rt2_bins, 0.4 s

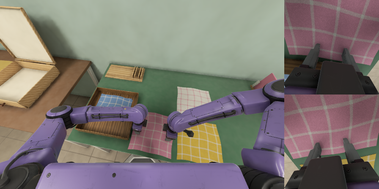R 294 -160 14, 0 1 -100, 98 -22 0, 62. L 334 20 14, 0 1 -100, -98 22 0, 62. Base. Head 0 55. Camera 122 0 682, 57 0 -82, 0 -100 0

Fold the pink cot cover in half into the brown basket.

0 128 128 127 127 128 128 94 128 128 127 128 127 128 94 128 128 128 128 128
